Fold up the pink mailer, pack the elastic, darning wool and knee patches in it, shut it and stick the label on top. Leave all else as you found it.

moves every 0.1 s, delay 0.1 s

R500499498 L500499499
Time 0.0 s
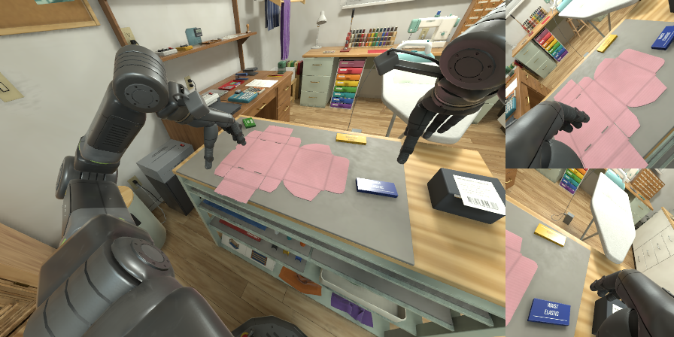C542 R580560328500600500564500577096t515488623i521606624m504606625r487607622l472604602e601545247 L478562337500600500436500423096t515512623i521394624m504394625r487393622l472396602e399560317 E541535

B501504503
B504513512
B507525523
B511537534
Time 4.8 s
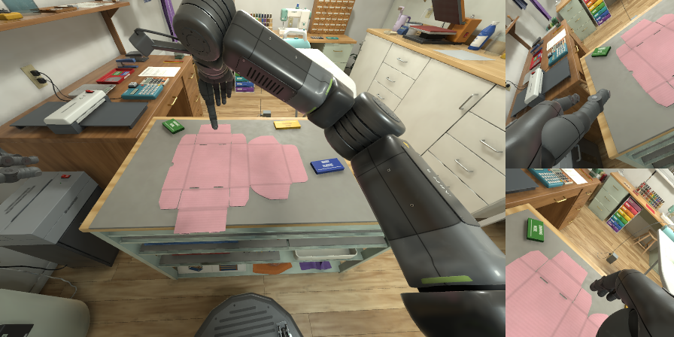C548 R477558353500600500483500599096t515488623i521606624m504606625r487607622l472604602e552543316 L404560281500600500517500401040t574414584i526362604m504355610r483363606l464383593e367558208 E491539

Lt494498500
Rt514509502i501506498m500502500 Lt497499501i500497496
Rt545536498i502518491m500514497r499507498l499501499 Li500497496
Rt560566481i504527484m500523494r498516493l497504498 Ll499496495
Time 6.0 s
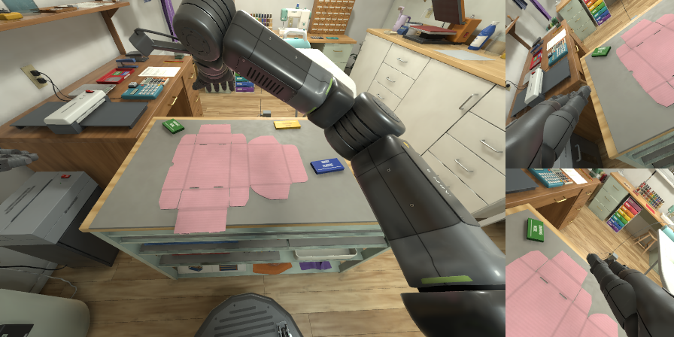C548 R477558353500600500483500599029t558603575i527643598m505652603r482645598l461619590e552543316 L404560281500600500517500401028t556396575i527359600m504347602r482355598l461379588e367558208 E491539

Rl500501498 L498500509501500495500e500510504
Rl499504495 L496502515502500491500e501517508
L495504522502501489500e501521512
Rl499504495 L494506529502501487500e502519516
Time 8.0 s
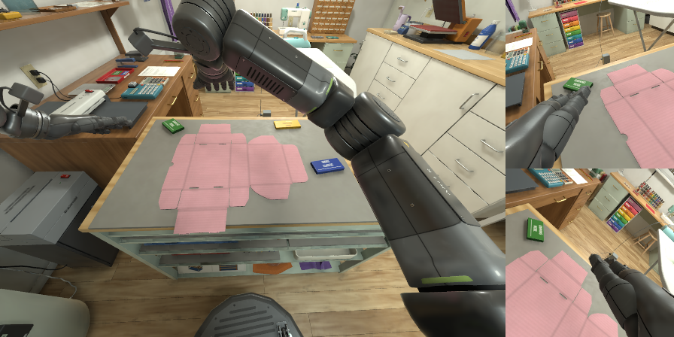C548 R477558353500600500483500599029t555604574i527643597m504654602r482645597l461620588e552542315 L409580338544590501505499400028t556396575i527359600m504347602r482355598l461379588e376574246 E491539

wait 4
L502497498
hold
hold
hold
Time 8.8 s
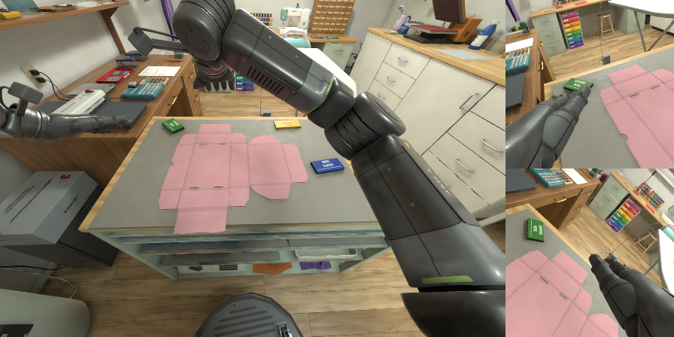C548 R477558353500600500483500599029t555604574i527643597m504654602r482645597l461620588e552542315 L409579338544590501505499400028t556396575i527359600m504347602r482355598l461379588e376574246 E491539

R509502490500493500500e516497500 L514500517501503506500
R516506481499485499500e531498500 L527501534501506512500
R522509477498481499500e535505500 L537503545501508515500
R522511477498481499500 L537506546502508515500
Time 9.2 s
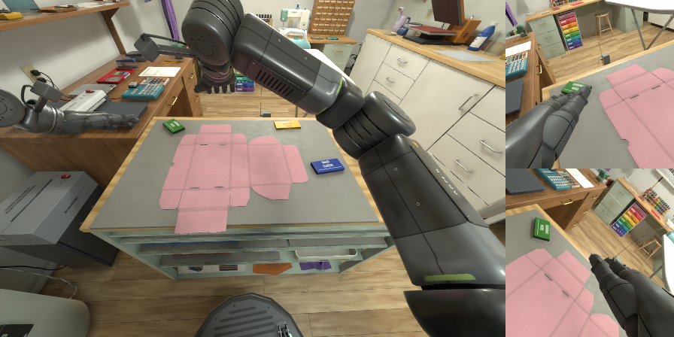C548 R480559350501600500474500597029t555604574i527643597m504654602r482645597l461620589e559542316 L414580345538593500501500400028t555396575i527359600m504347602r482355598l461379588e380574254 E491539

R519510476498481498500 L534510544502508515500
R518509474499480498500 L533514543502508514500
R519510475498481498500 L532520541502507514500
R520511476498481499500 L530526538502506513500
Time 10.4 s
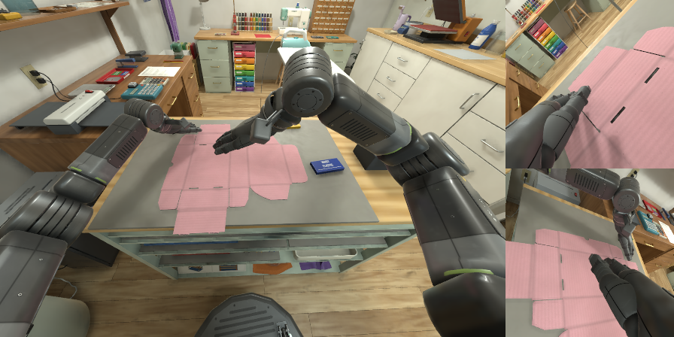C548 R502574323509600497415509552029t555604574i527643597m504654602r482645597l461620589e590559309 L437611379499600500480499402028t555396575i527359600m504347602r482355598l461379588e409577283 E491539

R519525475498481498500
R519529476498481499500
R519535477499482498500
R517541478499483498500
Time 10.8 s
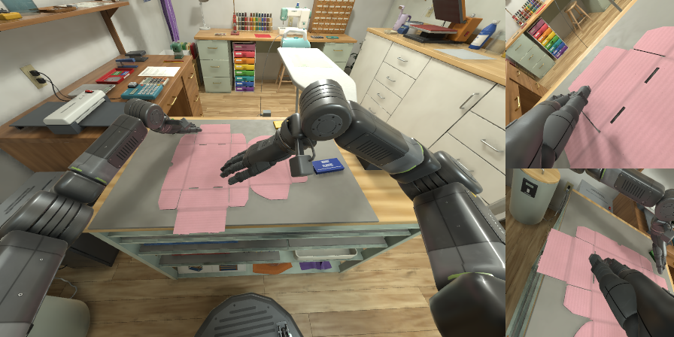C548 R510585313512599498404512525029t555604574i527643597m504654602r482645597l461620589e598567304 L437611380499600500480500402028t555396575i527359600m504347602r482355598l461379588e409577283 E491539

R513547482499486499500
R509548488499491499500
R505533493499495500500
R502513497
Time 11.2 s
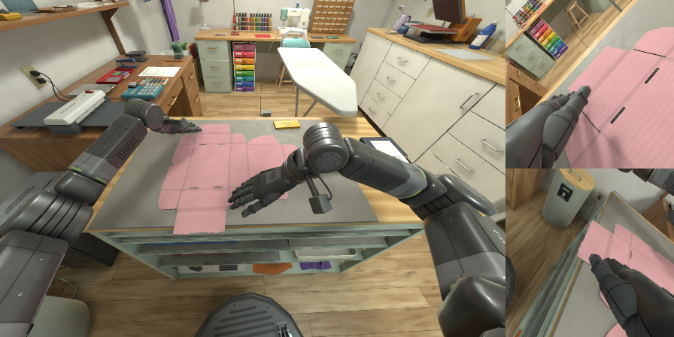C548 R516603306514599499401514506029t555604574i527643597m504654602r482645597l461620589e606576296 L437611380499600500480500402028t555396575i527359600m504347602r482355598l461379588e409577283 E491539

hold
hold
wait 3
R499498499 L499499499
hold
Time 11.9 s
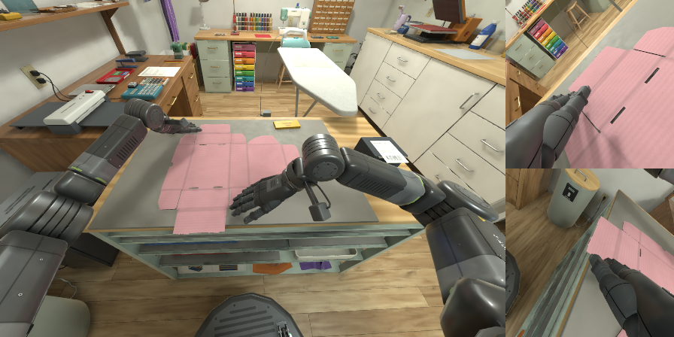C548 R516607306514599499401514504029t555604574i527643597m504654602r482645597l461620589e607577295 L437611380499600500480500402028t555396575i527359600m504347602r482355598l461379588e409577283 E491539

hold
hold
R499505500 L498505499
R498512500 L496511499500499500500
R498514500 L496513499
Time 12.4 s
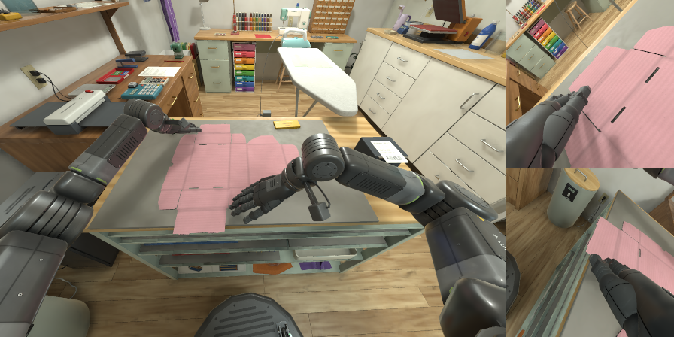C548 R516607306514599499401514504029t555604574i527643597m504654602r482645597l461620589e607577295 L437611380499600500480500402028t555396575i527359600m504347602r482355597l461379588e409577283 E491539

R499510499 L498510499
R500507499 L500507499
R500506499 L501506499
L501503499
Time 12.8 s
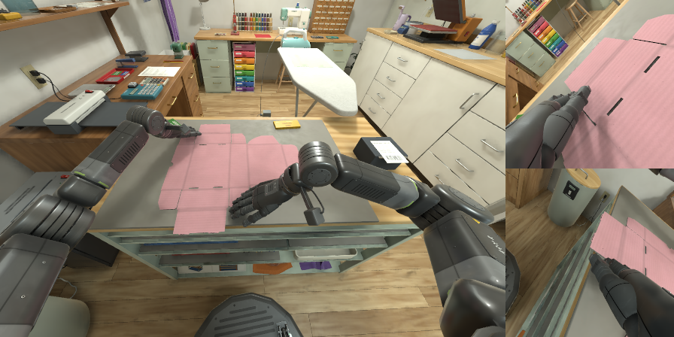C548 R516612306514599499401514504029t555604574i527643597m504654602r482645597l461620589e607580294 L436616380499600500481500402028t555396575i527359600m504347602r482355598l461379588e409579282 E491539

R500501499 Li500498498m501501502
Li501498498m501501502
Li501498497
Lm501500501
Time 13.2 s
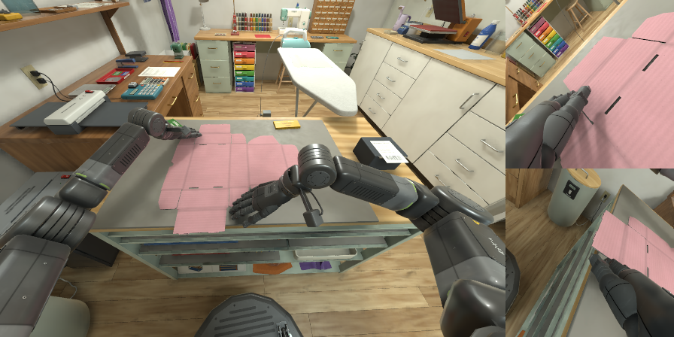C548 R516613306514599499401514504029t555604574i527643597m504654601r482645597l461620589e607580294 L436617380499600501481500402029t555396575i526357598m504346602r482355598l461379588e409580282 E491539

R498500502 L502500497i500497496
R493500505 L505501493499501500500i500499498
R496501505500501499500m500499501 L503502486m501503503e490503493
R506500499 L495501479m501504504e482504486
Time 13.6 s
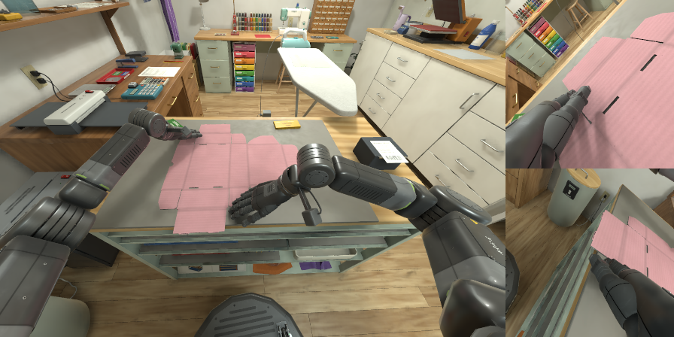C548 R514613307513599499401513504029t555604574i527643597m505654601r482645597l461620589e606581294 L437617379499600500481500402031t555396575i526356597m504345600r482355598l461379588e408580281 E491539

R516500494 L488501473i501500498
R520499492501502500500m498498503 L485501470499499500500i501500498m500502502
R520500493500502500500m499498503 L484501469i501500497
R519499494500502499500 L483500470
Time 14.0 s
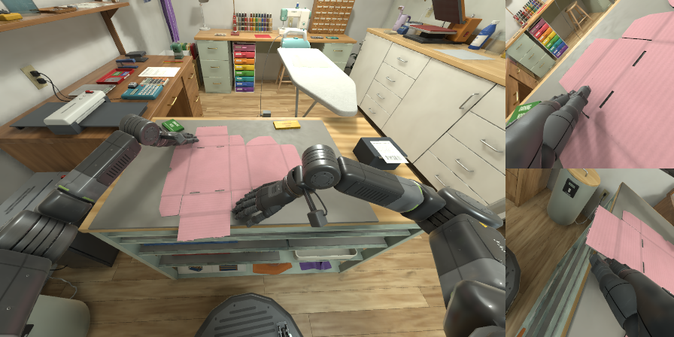C548 R518614306514599499401514505030t555604574i527643597m505655600r482645597l461620589e610580291 L435617372499600501480501402029t555396575i527357598m505346601r482355597l461379588e400583274 E491539

R521500497500502499500m499497503 L482499469497501500500i500502500m499503503
R525500500500504499500 L479498467497505501500i500500499
R528500503500506500500 L478497465496508501500i499501502
R529499505500506499500 L478497464496509501500i499502503
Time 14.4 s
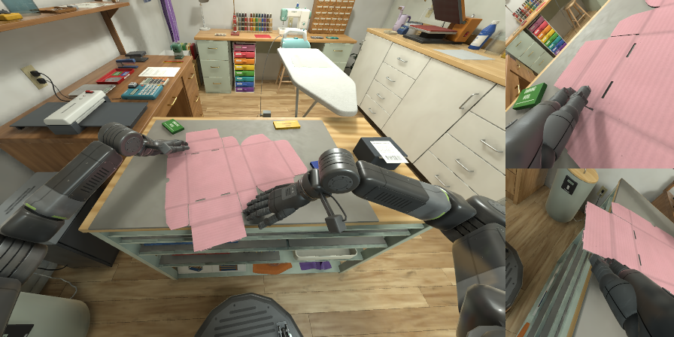C548 R527614305513599499401513509030t555604574i527643597m504654601r482645597l461620589e618577284 L427617358499600500479500402030t555396575i527357596m504345600r482355597l460379588e391584265 E491539

R527500508500507499500m500497503 L478497464496509501500m500503504
R523500511499507499500 L478497464496509501500i500499500m500504505
R520500514499507499500m499497503 L478497464496509501500i500499500
R518500516500507499500m498497504 L478497463495510501500
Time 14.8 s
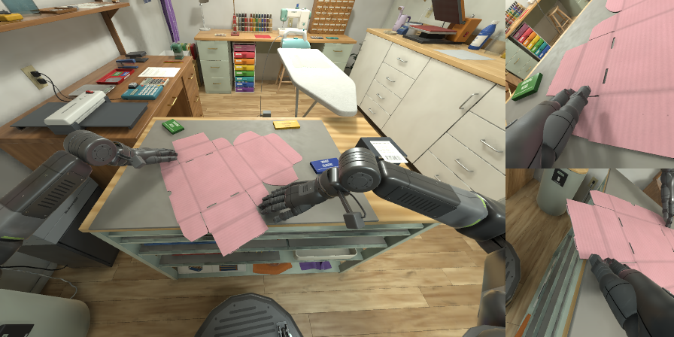C548 R537614308513599498402513517029t555604574i527643597m505654601r482645597l461620589e625572277 L419616346497600497468496405029t555396575i527358597m504346601r482355597l460379588e382582253 E491539

R516500517500507499500 L480497463495511501500m501504505l500501500
R514500518500507499500 L482497462495511502500
R512500519500507499500 L484497462496512502500
R510500520500507499500m497497504 L485497462496513502500m502505505l499496495e486483472
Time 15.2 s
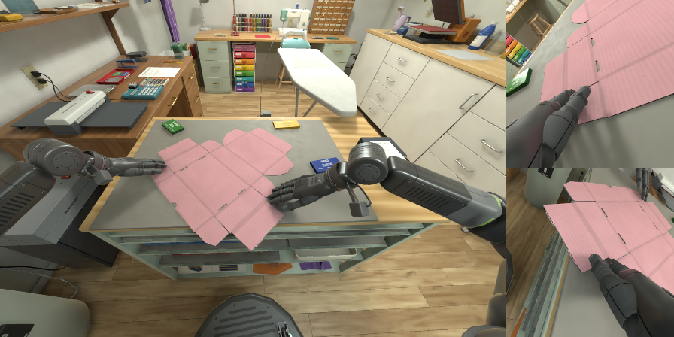C548 R544613315513599496404513526029t555604574i527643597m506654602r482645597l461620589e628570274 L411615330495600492454491412030t555396575i527357597m503345601r482355597l461381590e375578242 E491539

R507500521500506499500 L488498461496512502500m502505505
R504500522500506499500m497498502 L494499460497509501500
R502500522500505499500m497497503 L499500459498506501500m502504504
R501500523500505499500m496497503 L502500457498504501500
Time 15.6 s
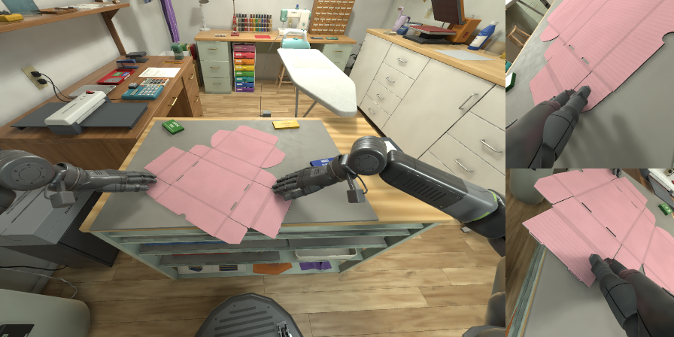C547 R547614323512599495407513534029t555604574i527643597m505653603r482645597l461620588e627570275 L406614315491599491441487420029t555396575i527357597m503346602r482355597l460379588e370571229 E491539

R499501523500504498500m496498501 L505500458498504500500m503504505
R497501524499504498500 L507501458498505500500m503504505
R494502524499503498500 L509501460498506500500
R491502524499503498500m495500498e485504520 L510501461498506500500
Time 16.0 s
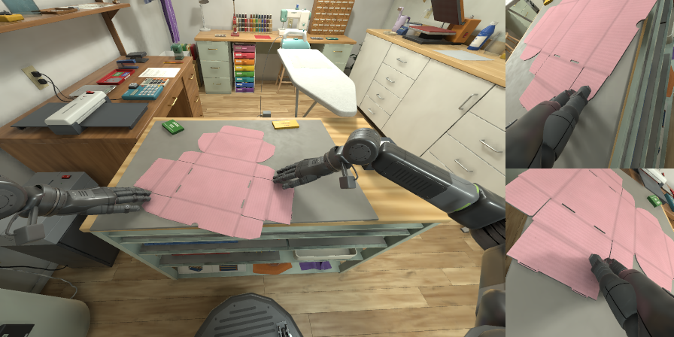C547 R546613332512599495409512538028t555604574i527643597m505651606r482645597l461620588e624572280 L407614299491599491437487423029t555396575i527357597m504347602r482355597l460379588e367561215 E491539

R492502519m495500498 L509501470499505500500m503504504
R495502511m496501497 L506502483
R500501506499501498500m496502496 L501500493m504504504
R504499505499502498500m497503494 L497497494
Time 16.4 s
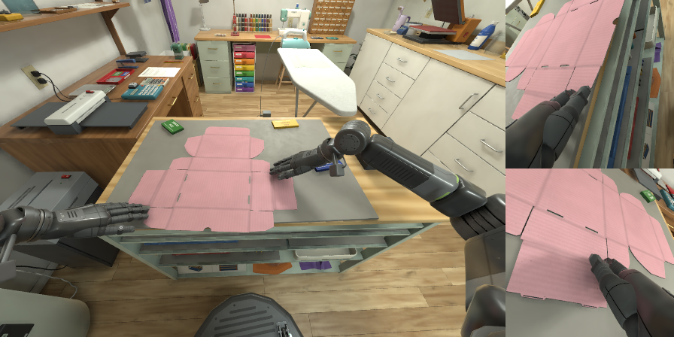C548 R544613339511599495409512540028t555604574i527643597m504650606r482645597l461621588e619573285 L411613288490599491433487427029t555396575i527357597m504347602r482355597l460379588e367551206 E491539

R505488498m497504493 L496488499498499501500
R505472485500499499500m499504493 L497475510499498501500
R505465467500495500500m502502498 L500469525500497500500m499500500
R506474453500492500500m503499503 L502475537500495500500m497497497
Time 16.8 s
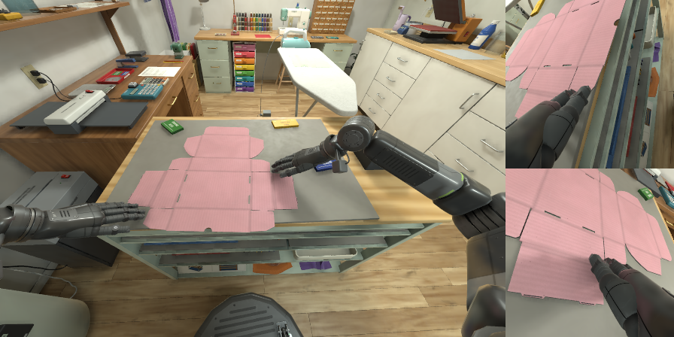C548 R545610339513599494410514542029t555604574i527643597m501653601r482645597l461621588e621571284 L410611286490599490433486427027t555396575i527357597m507350605r482355597l460379588e367550205 E491539

R507488445500491499500m503498504 L503485545501494500500
R507497442499490499500 L503493549501494500500m498497497e506537549
R507506444499491500500m501499501 L502498549501494500500
R506518448499492501500 L502502549501494500500
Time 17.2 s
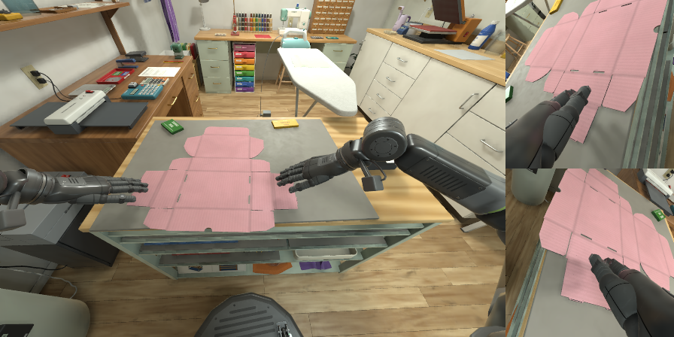C548 R548602318514599497406514531029t555604574i527643597m504654602r482645597l461621588e629565274 L410602304491599490439487422029t555396575i527357597m505347603r482355597l460379588e367565222 E491539

R505521461499494501500 L502509545501495500500
R503513480 L502518540501495500500
L501520529
L500513515501498500500
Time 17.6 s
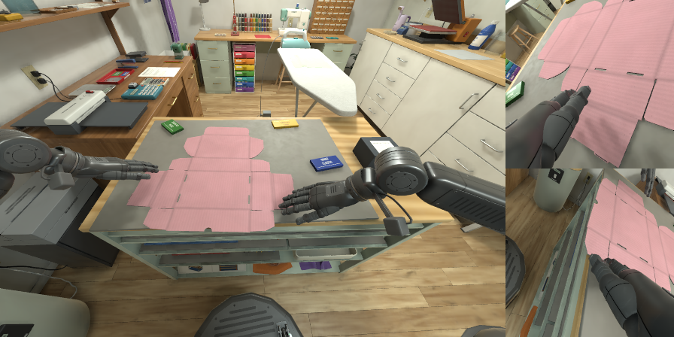C548 R550608303513599497404514523029t555604574i527643597m504653602r482645597l461621588e634560263 L410604320493599490444487418029t555396575i527357597m504346602r482355597l460379588e372574239 E491539

hold
hold
R500499498
R499500498 L501500500
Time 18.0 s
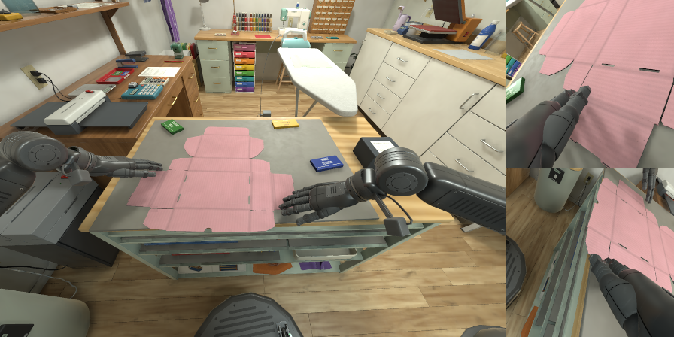C548 R550608303513599497404514522029t555604574i527643597m504653602r482645597l461621588e635560263 L410609326493599490446488417029t555396575i527357597m504346602r482355597l460379588e374576241 E491539

R498506495500498500500 L503505503
R496511492500497500500 L505511505
R496512494 L505512503
R496509499500499500500 L502507500500501500500
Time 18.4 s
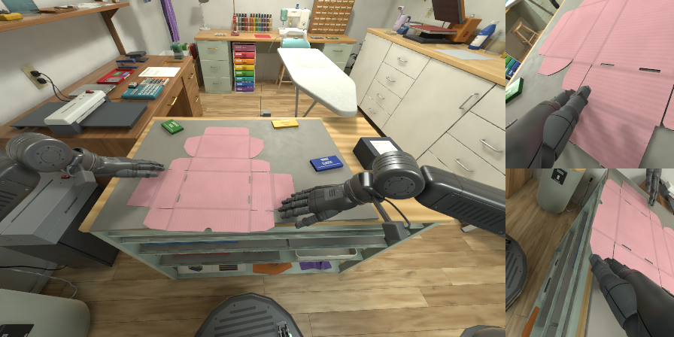C548 R550610302513599497403514521029t555604574i527643597m504653602r482645597l461621588e634561263 L411610327493599490446488417029t555396575i527357597m504346602r482355597l460379588e374577242 E491539

R495505503 L502502497500503500500
R494502506 L502500493500505500500
R499500510501502500500 L497498485499507501500
R505499514501505499500 L492497476498507501500
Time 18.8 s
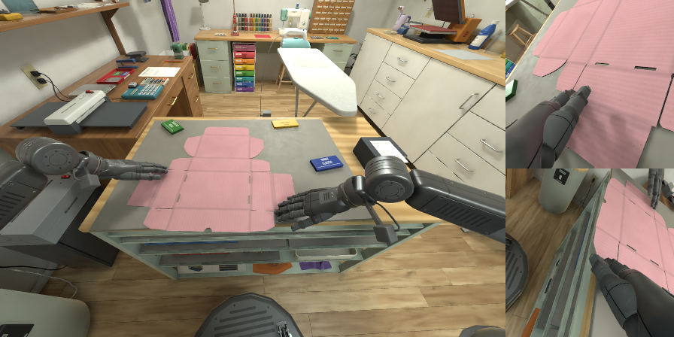C548 R548613302513599497403514519029t555604574i527643597m505653602r482645597l461621588e633563265 L412613327493599490444488418029t555396575i527357597m504346602r482355597l460379588e375578242 E491539

R508499515500506499500 L491497469499505501500
R508499515500506500500 L494499466
R506499516500505500500m498499501 L496500465500501500500
R505499517500505500500 L498499466499501500500m501501500
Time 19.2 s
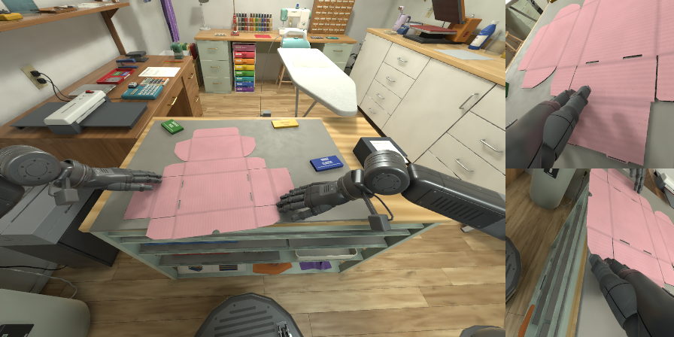C548 R550613308513599496404514526029t555604574i527643597m505654601r482645597l461621588e633564266 L410613316491599490438486423030t555396575i527357597m504346601r482355597l460379588e371574232 E491539

R503499517500505500500 L499499466499502500500
R502500518500505500500 L499499466m501501501
R498500523500504499500m499500500 L499499466500502500500m501502502
R494499528500504499500e487510522 L499499466500502500500m501500501
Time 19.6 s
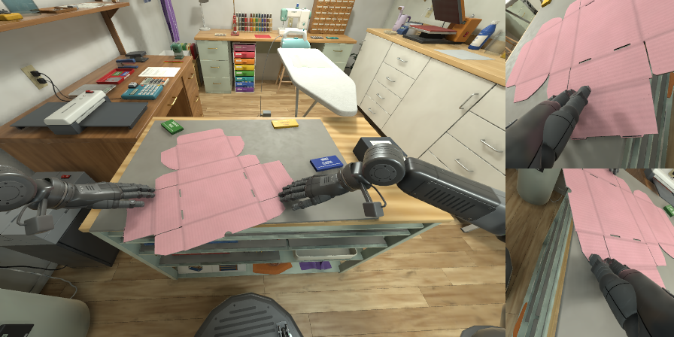C548 R551613315513599495406514532029t555604574i527643597m504653602r482645597l461621588e632565268 L409613303490599490436486424029t555396575i527357597m504346601r482355597l460379588e367566220 E491539

R490499531500504500500 L500500467499503500500m501501502
R488500533501504500500 L502500467499504500500m501501502
R485500532 L504500468499504500500m501502502
R484499531500502500500 L506500469500505500500m501501501l500501500
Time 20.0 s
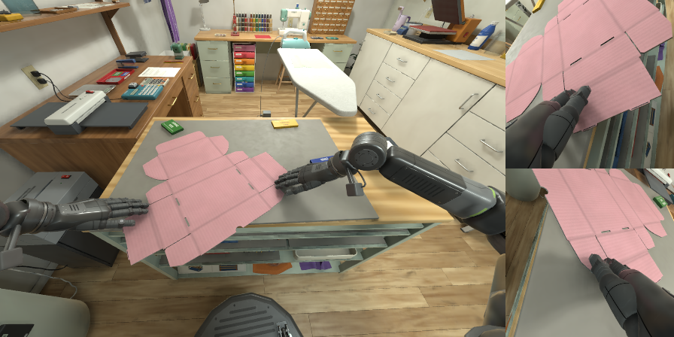C548 R548613327513599495408514537029t555604574i527643597m504653602r482645597l461621588e626570277 L409613290490599490434486427029t555396575i527357597m505346601r482355597l460379588e366553208 E491539

R481499531 L507500470500506500500
R479500531m501500500 L508500474499506500500m501501501
R475500533 L505499483l499496495
R472500534 L501500491
